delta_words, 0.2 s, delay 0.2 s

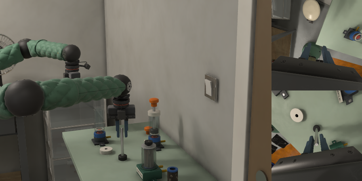R -69 611 1638, 0 100 0, 100 0 4, 21. L -320 541 2025, 0 100 0, 40 0 -92, 38. Camera 724, -1 25 97, 100 2 0

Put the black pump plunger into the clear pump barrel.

R up 4 close 21 L right 0 tipaway 0
